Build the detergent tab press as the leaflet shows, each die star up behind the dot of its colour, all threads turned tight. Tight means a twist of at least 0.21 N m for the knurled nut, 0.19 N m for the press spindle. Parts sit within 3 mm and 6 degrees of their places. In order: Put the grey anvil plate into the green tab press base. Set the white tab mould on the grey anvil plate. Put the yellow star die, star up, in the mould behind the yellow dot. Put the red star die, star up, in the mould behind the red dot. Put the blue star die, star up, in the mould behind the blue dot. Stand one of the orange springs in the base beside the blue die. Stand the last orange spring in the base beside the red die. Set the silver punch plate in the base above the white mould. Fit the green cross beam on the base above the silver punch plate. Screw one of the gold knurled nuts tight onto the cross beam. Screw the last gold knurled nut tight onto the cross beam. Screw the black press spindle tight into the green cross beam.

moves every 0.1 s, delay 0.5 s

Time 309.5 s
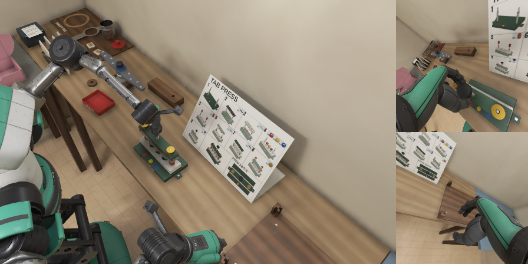C550 R503702321500600500591500541050t515514624i524579626m507579626r490540566l479539559e425688257 L463719441501600500495500400038t515480624i524427626m506427625r490460564l479461558e394653468

L499500500500555501500r500499497l500500498
L499500500499551500500e474523519
L499500500499548500500
L499500500499547500500r500499498l500499498
L500500500499547500500
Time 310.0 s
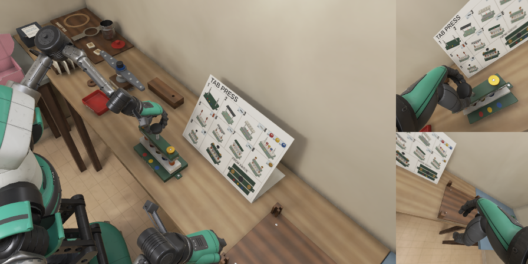C550 R502701321500600500591500541050t515514624i524579626m507579626r490540566l479539559e425688257 L463719441500600500412500453037t516479624i524427625m506428625r490460560l479460555e374659485

Re500500500 L500500500500548501500e516535504
L500500500500552501500r499499499l500499499
L500500501499555501500
L500500500500556500500
L500500500500556500500
